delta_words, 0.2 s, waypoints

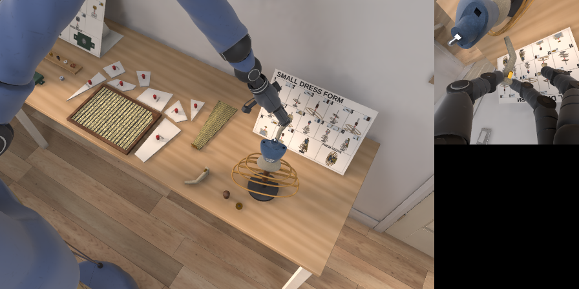R 216 972 704, 49 87 -2, -35 21 91, 37, tips 0 -16 177, 15 71 178, -15 16 180. Base. Camera 2087, 0 85 53, 100 0 0

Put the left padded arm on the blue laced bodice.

R right 18 up 12 near 27 cw 6 tipright 8 close 15t500510496i500500500m500482493
